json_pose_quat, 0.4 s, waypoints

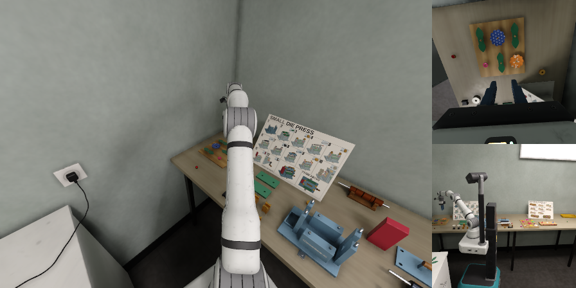R 629 -405 201, -1 0 -100, 18 -98 -1, 32. Base. Head -32 36. Camera -3 103 688, 68 -43 -59, -54 -84 0
{"arm": {"position": [0.629, -0.405, 0.201], "rotation": [0.003, -0.996, -0.092, 0.003], "gripper": 0.032}, "base": [0.000, 0.000, 0.000], "head": [-0.567, 0.635]}

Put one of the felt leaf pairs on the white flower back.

{"arm": {"position": [0.640, -0.390, 0.052], "rotation": [0.001, -0.995, -0.101, 0.002]}}
